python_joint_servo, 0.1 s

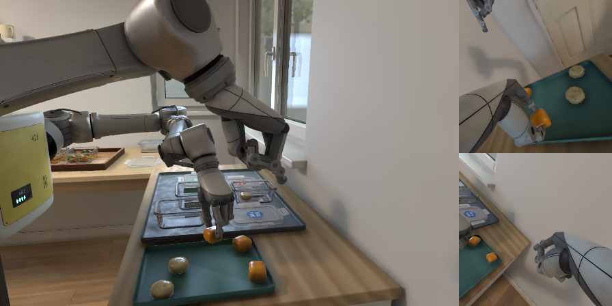R joints 77 84 -50 110 90 -73 30, 644 -357 267, 0 1 -100, 95 30 0, 0, tips 27 85 103, 31 114 134, 5 43 70, -11 40 63. L joints 87 36 -79 109 70 -51 34, 597 -106 66, 1 0 -100, -44 90 0, 19, tips 14 -24 134, 16 -73 135, 7 -47 76, -11 -44 67. Torso joints 566. Base. Camera 578 -747 402, 9 97 -22, 100 -9 0
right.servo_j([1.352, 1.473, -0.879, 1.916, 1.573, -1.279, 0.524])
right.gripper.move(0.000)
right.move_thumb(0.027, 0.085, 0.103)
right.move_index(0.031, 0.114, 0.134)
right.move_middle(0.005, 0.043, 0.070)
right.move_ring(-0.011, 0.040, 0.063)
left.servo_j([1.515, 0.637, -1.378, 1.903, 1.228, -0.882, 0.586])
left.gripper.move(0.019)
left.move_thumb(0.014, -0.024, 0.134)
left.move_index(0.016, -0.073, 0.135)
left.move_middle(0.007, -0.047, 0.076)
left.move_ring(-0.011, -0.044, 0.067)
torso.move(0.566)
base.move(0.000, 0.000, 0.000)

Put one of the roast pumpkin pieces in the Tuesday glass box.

right.servo_j([1.352, 1.472, -0.879, 1.915, 1.572, -1.280, 0.525])
right.move_thumb(0.027, 0.086, 0.102)
right.move_index(0.031, 0.119, 0.131)
right.move_middle(0.006, 0.043, 0.069)
right.move_ring(-0.010, 0.040, 0.064)
left.servo_j([1.517, 0.716, -1.354, 1.900, 1.305, -0.886, 0.520])
left.gripper.move(0.004)
left.move_thumb(0.014, -0.030, 0.133)
left.move_index(0.016, -0.068, 0.134)
left.move_middle(0.007, -0.047, 0.073)
left.move_ring(-0.011, -0.044, 0.065)
